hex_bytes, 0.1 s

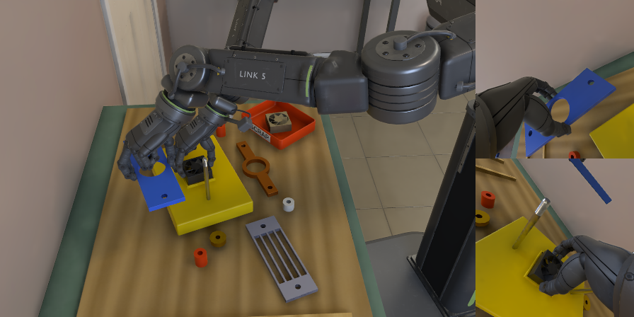R -109 688 752, 0 100 0, -93 0 -38, 49, tips 12 7 105, 20 69 105, 5 69 105, -9 35 47, -18 35 43. L -165 561 616, 0 100 0, 93 0 37, 54, tips 13 -5 105, 20 -72 105, 5 -72 105, -9 -36 47, -18 -35 43. Base. Camera 757, -2 66 75, 100 3 0

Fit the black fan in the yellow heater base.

8017FE80480080080093680080080080080080080080080080080080080080080080080080080080080082C800800800800800800800800800800800800800800800800800800
